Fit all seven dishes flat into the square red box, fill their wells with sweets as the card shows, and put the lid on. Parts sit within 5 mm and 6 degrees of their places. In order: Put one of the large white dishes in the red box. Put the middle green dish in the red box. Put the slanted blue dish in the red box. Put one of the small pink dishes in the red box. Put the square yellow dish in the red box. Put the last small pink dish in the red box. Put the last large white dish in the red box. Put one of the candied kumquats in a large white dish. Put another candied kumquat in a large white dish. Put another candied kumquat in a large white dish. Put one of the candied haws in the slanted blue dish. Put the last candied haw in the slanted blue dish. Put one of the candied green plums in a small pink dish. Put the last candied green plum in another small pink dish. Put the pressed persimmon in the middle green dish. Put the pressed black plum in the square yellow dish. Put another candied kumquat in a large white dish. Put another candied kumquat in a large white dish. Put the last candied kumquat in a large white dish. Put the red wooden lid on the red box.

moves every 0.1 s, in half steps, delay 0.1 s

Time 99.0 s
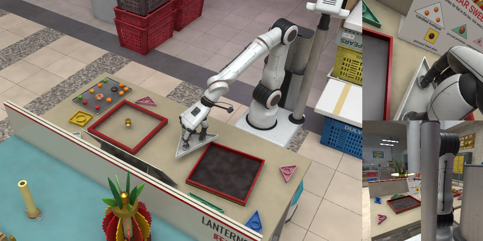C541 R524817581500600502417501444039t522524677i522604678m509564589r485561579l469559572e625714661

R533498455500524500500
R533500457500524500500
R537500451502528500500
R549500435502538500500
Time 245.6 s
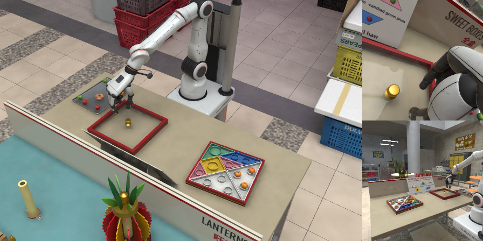C541 R430811635501600499418500443026t521533677i522600678m509562605r486557593l469556584e530714721

R389500576502524502500
R393500574502522504500
R403502568502520504500
R415508559504518504500
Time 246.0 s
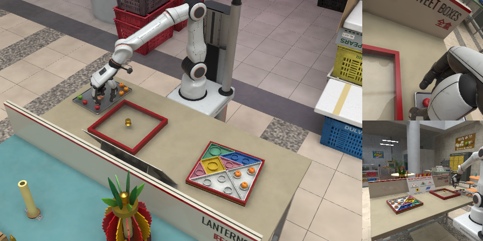C541 R407811650501600499410501457026t521533677i522600678m509562605r486557593l469556584e522714715

R437532543504514504500
R458552529502510504500
R480540514
hold
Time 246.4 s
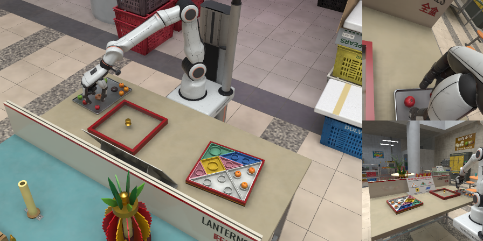C541 R395818658501600500406501466026t521533677i522600678m509562605r486557593l469556584e513715711

hold
hold
R500500500500500500500
hold
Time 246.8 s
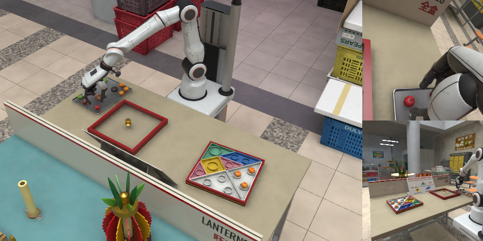C541 R394819658500600500406500466026t521533677i522600678m509562605r486557593l469556584e512715711

R504506496t500505500i500494500
R510518488
R510526488t500505500i500493500
R506528494t500504500i500493500
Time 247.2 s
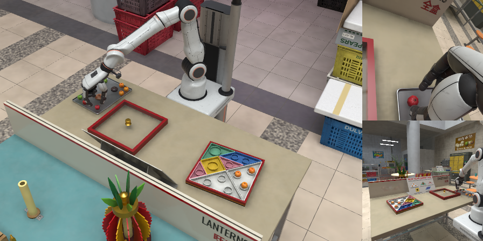C541 R396822657500600500406500466019t521538677i522595679m509562605r486557593l469556584e511715711

R502522500t500504500i500493500
R502516500t500504500i500493500
Rt500504500i501493500
Rt500504500i501493500
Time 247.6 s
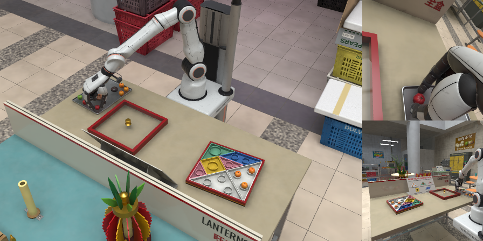C541 R396826656500600500406500466011t522542677i522587679m509562605r486557593l469556584e510715710

R500500502t500503499i500495498
Rt501507498i501493497m500500497r500501497l501500498
Rt501511497i502490496m500499495r500500496l501501496
R502496500m500500495r500500496
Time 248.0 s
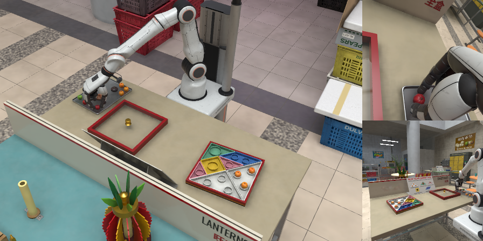C541 R396826656500600500406500466010t522542677i522584678m509562604r486557592l470556583e509715710

R502488500i501491497m500500495r500500496l501501496
R500478500m500500496r500500496l501501497
R500468502m500500496r500501496l500501497
R500460502m500500496r500501496l500501497
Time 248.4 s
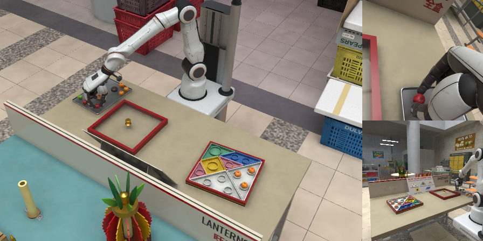C541 R396823656500600500406500466009t522543677i522584678m509562598r486557586l470557578e510715710

R500464500m500500496r499501496l500501497
Rm500500496r499501496l500501497
R502496500m500500496l500501497
hold
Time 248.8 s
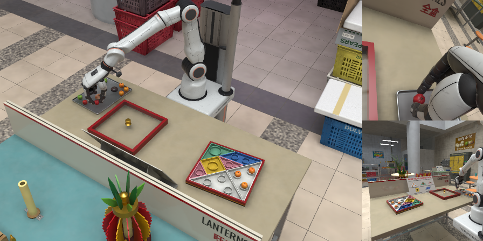C541 R396818656500600500406500466009t522543677i522584678m509562592r486558581l469559574e513715711

Rm500501497r500502498
hold
hold
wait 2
R502484500
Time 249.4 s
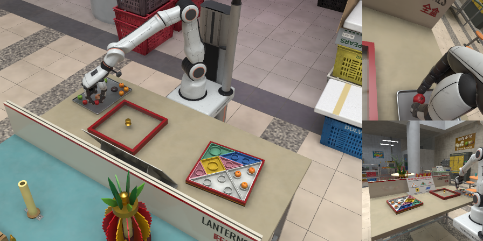C541 R396818656500600500406500466010t522543677i522584678m509563589r486560580l469559573e513715711

R504470498
R516464492500498500500
R532470486500492500500
R558480473500486500500
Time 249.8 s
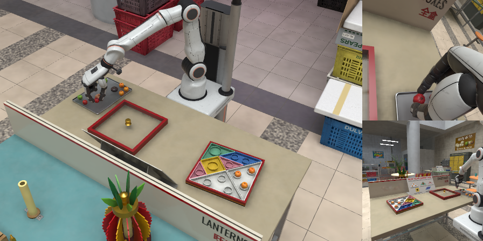C541 R397813655500600500406500465010t521543677i522584678m509563589r486560580l469559573e515714712

R581492459500482498500
R601498448500478498500
R609500446500474500500
R613500444500474498500
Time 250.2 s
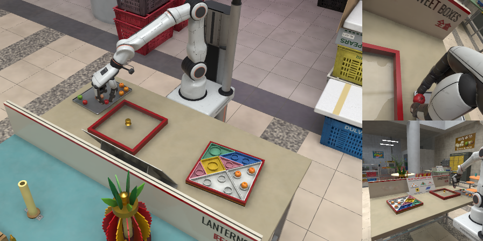C541 R414810647499600500411500454010t521543677i522584678m509563589r486560579l469559573e525714717

R615498442500474496500
R615500442498474496500
R613500442498474496500
R615500440498472496500
